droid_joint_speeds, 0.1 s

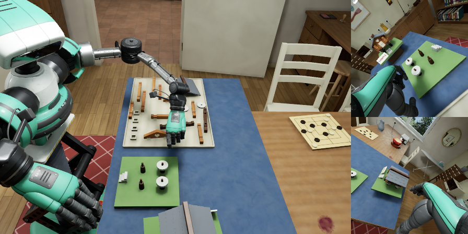R joints -2 86 54 105 90 -100 12, 378 -461 401, 0 0 -100, 100 0 0, 96, tips 15 -12 123, 21 106 124, 4 106 125, -13 107 122, -28 104 102. L joints 91 36 -93 82 117 -58 -53, 522 45 113, 2 -1 -100, -1 100 -1, 32, tips 16 -14 108, 15 -79 110, 6 -44 74, -10 -40 66, -21 -38 58. Torso joints 288. Base. Camera 621 -741 915, -8 76 -64, 99 13 3

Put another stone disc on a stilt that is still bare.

[0.00, 0.00, 0.00, 0.00, 0.00, 0.00, 0.00, 0.00, 0.000, 0.000, 0.000, 0.000, 0.000, 0.000, 0.000, 0.000, 0.000, 0.000, 0.000, 0.000, 0.000, 0.000, 0.000, 0.00, 0.70, -0.08, 0.27, -0.04, 0.16, 0.12, 0.66, 0.000, 0.000, 0.000, 0.000, 0.000, 0.000, 0.000, 0.000, 0.000, 0.000, 0.000, 0.000, 0.000, 0.000, 0.000, 0.002, 0.000, 0.000, 0.00]
